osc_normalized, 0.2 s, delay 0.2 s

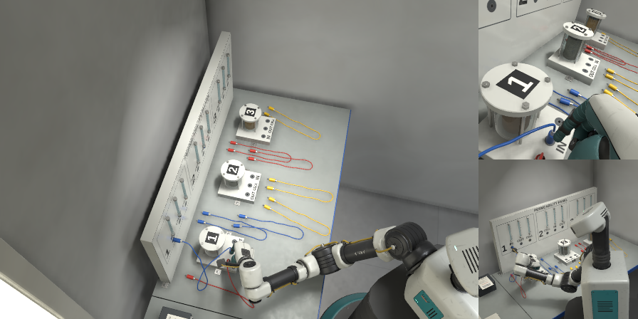R 452 -525 103, 27 -25 -93, -63 -78 3, 15, tips 15 25 124, 15 68 125, 6 43 74, -10 40 66, -22 39 60. Base. Camera 721 25 1762, -26 -46 -85, -86 51 -1

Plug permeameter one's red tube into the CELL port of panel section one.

[-0.001, 0.002, 0.023, -0.013, 0.008, 0.021, 0.70, 0.003, 0.012, -0.003, 0.002, -0.009, -0.002, 0.000, 0.000, 0.000, 0.000, 0.000, 0.000, 0.000, 0.000, 0.000, 0.000, 0.000, 0.000]
